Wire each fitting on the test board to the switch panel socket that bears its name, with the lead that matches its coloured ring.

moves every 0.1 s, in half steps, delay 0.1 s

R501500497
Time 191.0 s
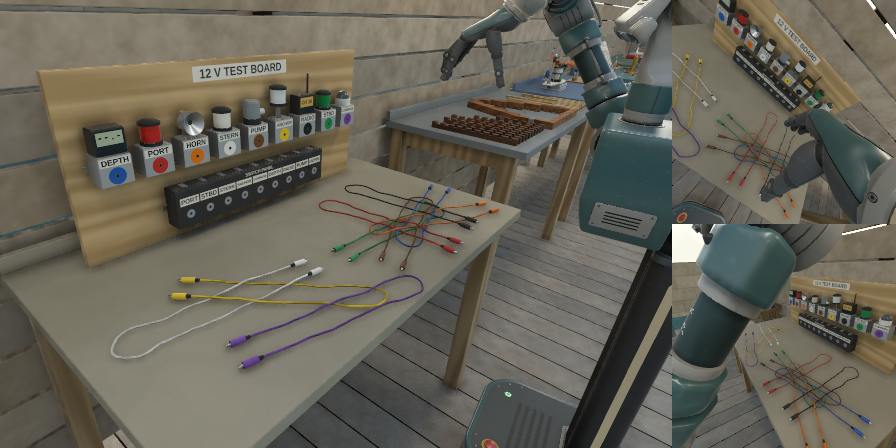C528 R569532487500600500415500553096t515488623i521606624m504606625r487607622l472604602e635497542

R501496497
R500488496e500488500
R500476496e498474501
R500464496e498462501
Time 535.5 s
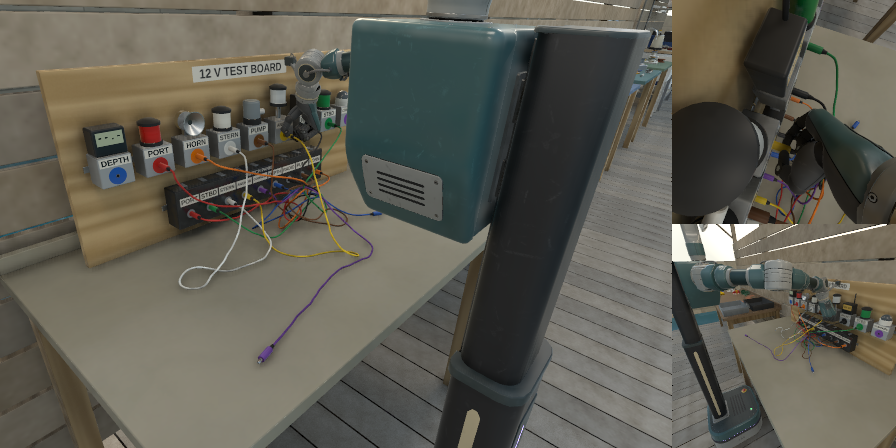C528 R466588546441580490557551564000t517537605i518557608m507545562r490544556l478542551e556520503

hold
hold
Rt503515491i504483489
Rt499500500i500499500
Rt500499500i500501500
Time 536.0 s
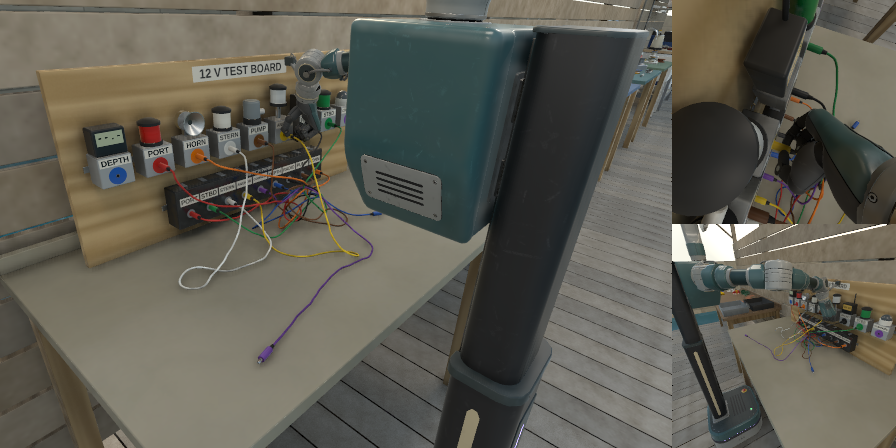C528 R466588546441580489557551564000t517537605i518557608m507545562r490544556l478542551e556520503

Rt500499499i500502500
R502500496t500499499i500502499
Rt500498499i500502499
Rt500493501i499506500m500499504r500498503l500499503
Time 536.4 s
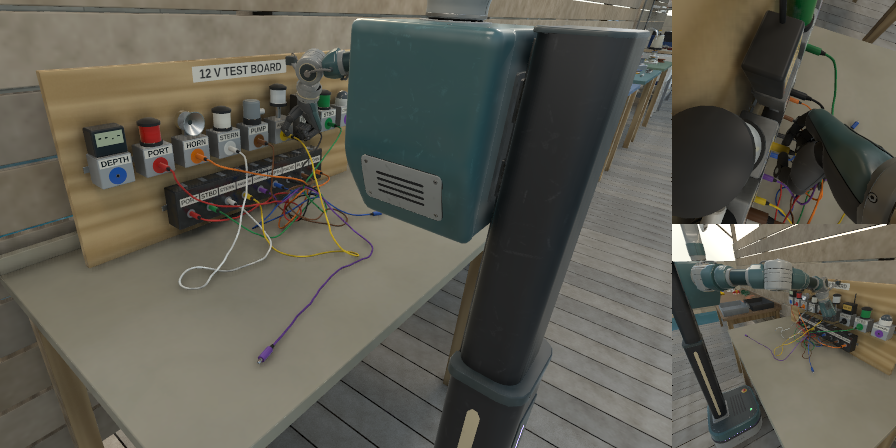C528 R467588546441580490558551564003t517533606i518560608m507545562r490544556l478542551e556520503

Rm500499506r500499503
Rt500496500m500500506r500498506l501498506
Rt501500500m500500506r500499504l500499503
R508490494t500499500i500503500m500500506r500500504l500500503
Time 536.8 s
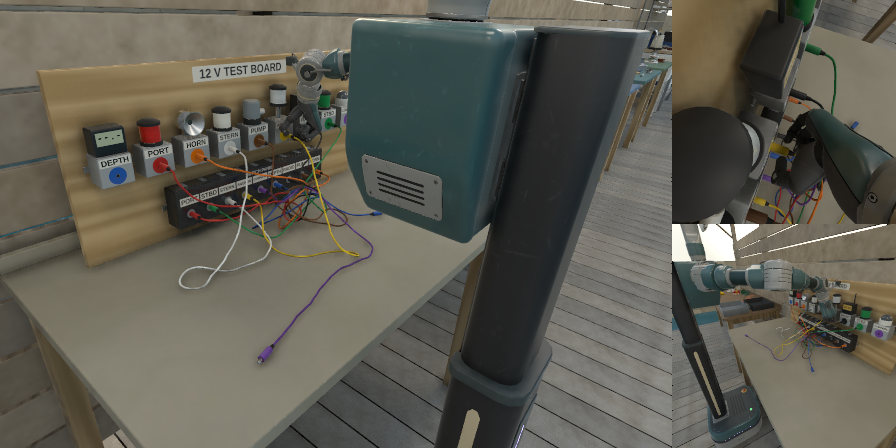C528 R467588546441580490558551564012t517527606i517565608m507544569r490541561l478540556e556520503

R525478489r500500502l500500502
R547466481r500500502
R562458468r500500502e567482493
R569464452r500500502l501500501e581482487
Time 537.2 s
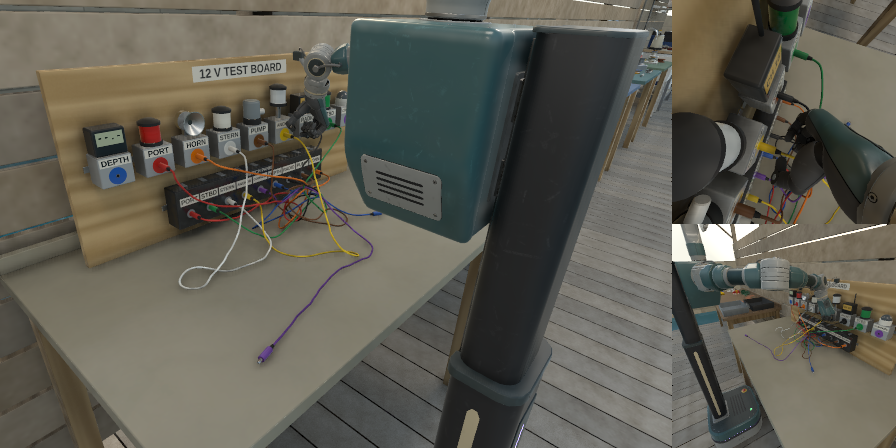C528 R472585544441580490558551564014t517526607i517568608m507544574r490541564l478540558e562518503

R569474439r500499501
R565484434502500499500m500500501r500499501
R558486438l500499501
R547490447
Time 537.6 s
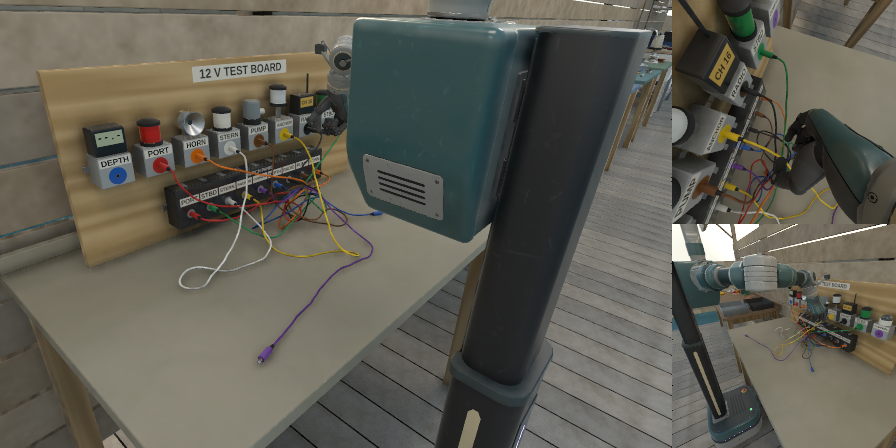C528 R487579533441580491558550564014t517526607i517568608m507544574r490541566l479540559e580516500

R536492459
R522494473
hold
hold
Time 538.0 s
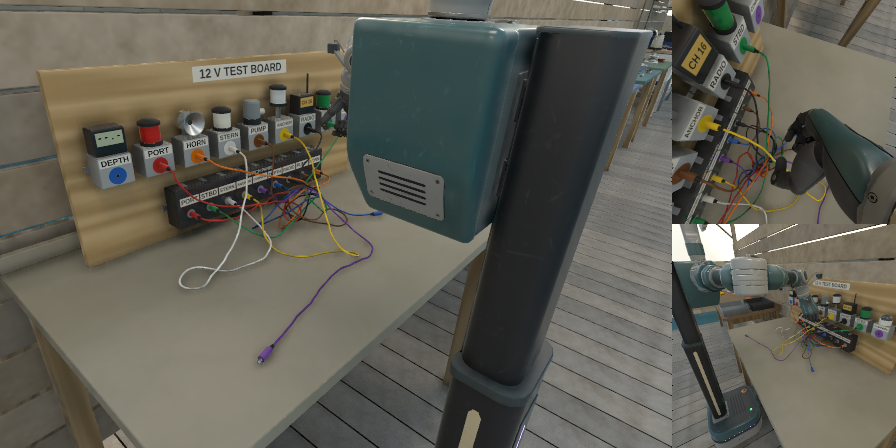C528 R495577525441580491558550564014t517526607i517568608m507544575r490540566l478539560e589517497

R500500497
hold
B500497500
B501488501
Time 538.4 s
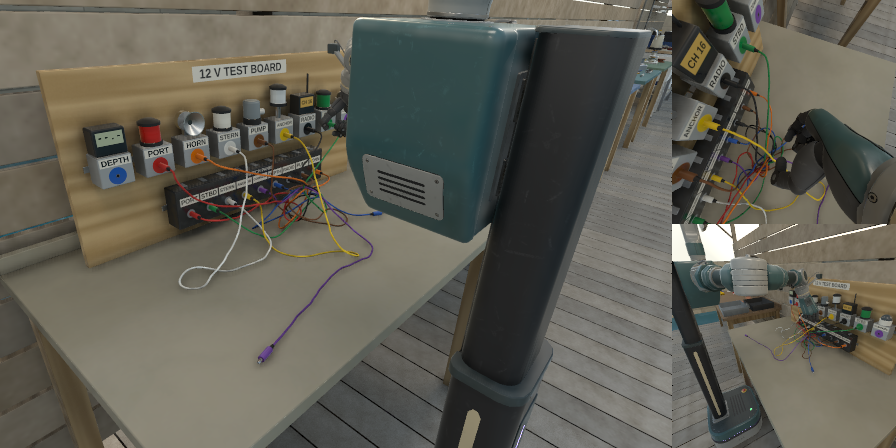C528 R495577525441580490558550564014t517526607i517568608m507544575r490540566l478539560e589517497

B502477501
B502470501
B502471501
B502479501
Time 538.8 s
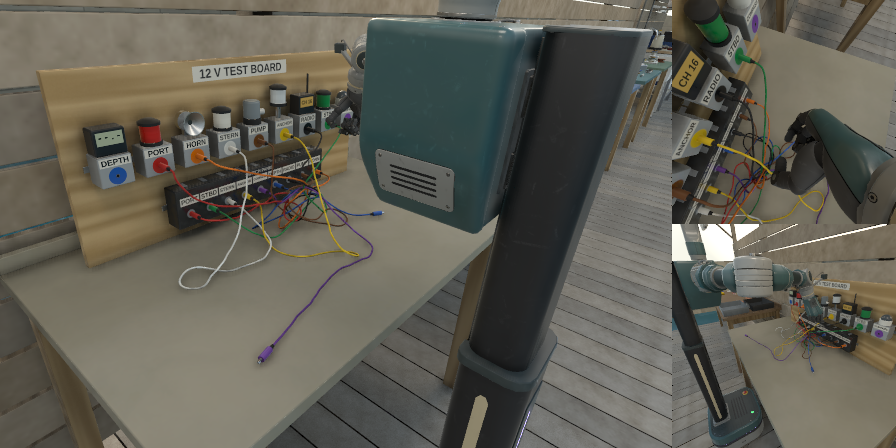C528 R499577531441580490558550565014t517526607i517568608m507544575r490540566l478539560e594517503

hold
hold
hold
hold
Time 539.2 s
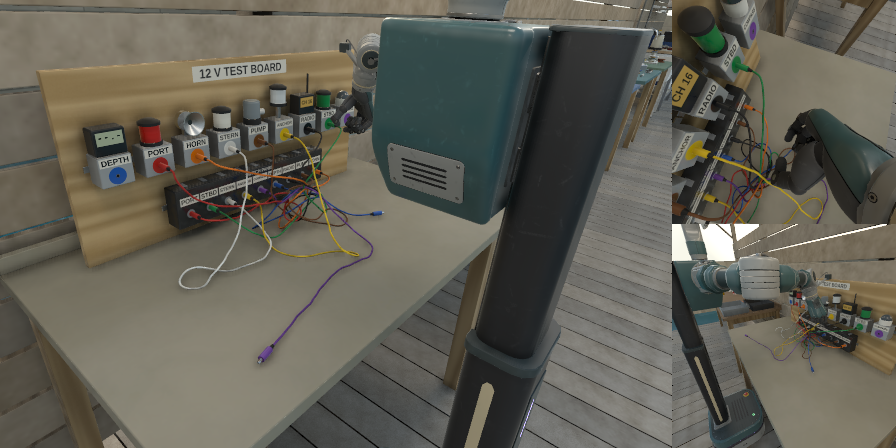C528 R502577535441580490557550565014t517526607i517568608m507544575r490540566l478539560e596517508

hold
hold
hold
hold
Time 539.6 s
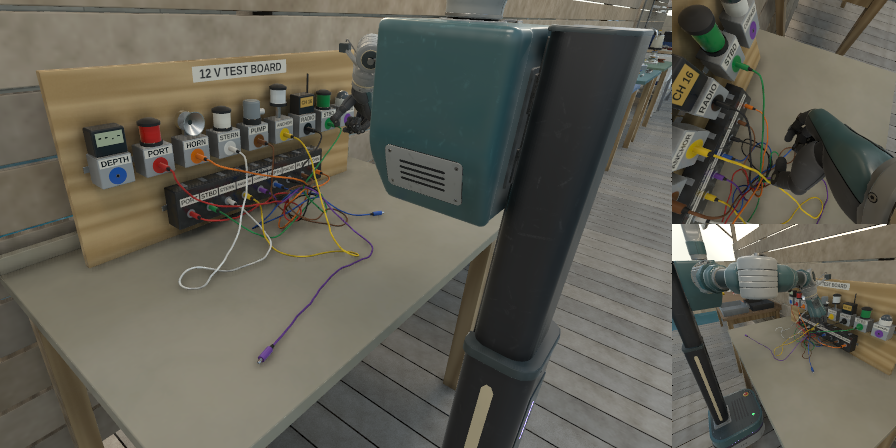C528 R502577535441580490557550565014t517526607i517568608m507544575r490540566l478539560e596517507

hold
hold
R502500496500502500500
R505508493503512497500
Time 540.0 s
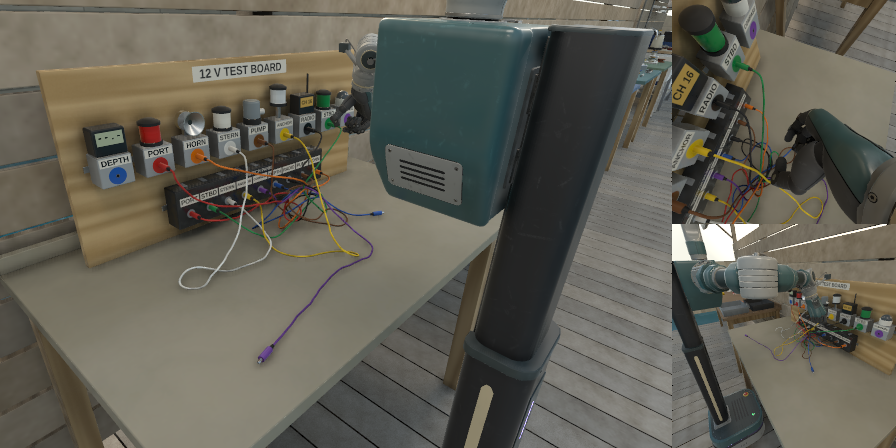C528 R502577535441580490557550565014t517526607i517568608m507544575r490540566l478539560e596517508

R511518491503524495500
R513530487505536491500
R516540484505546488500
R516542484505550488500
